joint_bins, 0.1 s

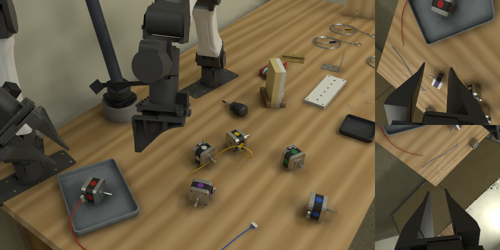R joints -30 -16 98 75 51 -7, 306 -322 239, 57 40 -72, 8 85 53, 28. L joints 60 28 70 61 93 96, 273 -136 132, 22 -27 -94, -55 76 -35, 45. Camera 792 -503 651, -58 55 -60, 69 72 0

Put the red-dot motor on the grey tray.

128 128 128 128 128 128 93 127 127 128 128 128 128 154
